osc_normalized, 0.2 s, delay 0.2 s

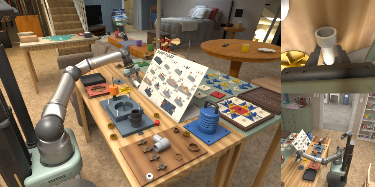R 618 250 23, 23 -30 -93, 96 -7 26, 45. Base. Camera 105 -767 542, 42 78 -47, 88 -48 -1

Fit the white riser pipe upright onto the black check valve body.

[0.000, 0.000, 0.041, 0.000, 0.000, 0.000, 1.00, 0.000, 0.000, 0.000]
